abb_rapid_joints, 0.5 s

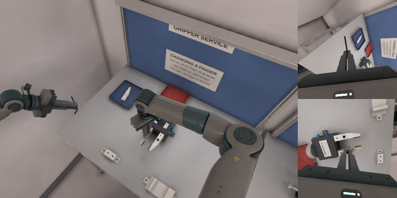R joints 83 27 -96 99 -97 82 -156, 599 -94 78, 0 0 -100, -76 65 0, 9. L joints 34 60 -36 115 72 -56 -95, 630 278 135, 50 -50 -71, 50 -50 71, 5. Torso joints 781. Base. Camera 215 -200 906, 57 14 -81, 22 -97 -1
T_ROB_R: MoveAbsJ [83.4,26.7,-95.8,99.0,-97.5,82.2,-156.2], vmax, fine, tool0;
T_ROB_R: g_MoveTo 8.6;
T_ROB_L: MoveAbsJ [34.0,60.0,-36.1,115.4,71.8,-56.4,-95.1], vmax, fine, tool0;
T_ROB_L: g_MoveTo 4.7;
Set_torso [780.8];
Set_base [0.0,0.0,0.0];

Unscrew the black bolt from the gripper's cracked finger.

T_ROB_R: MoveAbsJ [82.6,26.7,-94.5,98.9,-98.0,83.3,-109.7], vmax, fine, tool0;
T_ROB_R: g_MoveTo 23.6;
T_ROB_L: MoveAbsJ [34.1,60.1,-36.0,115.4,71.9,-56.5,-95.1], vmax, fine, tool0;
T_ROB_L: g_MoveTo 0.0;
Set_base [0.2,0.1,0.0];
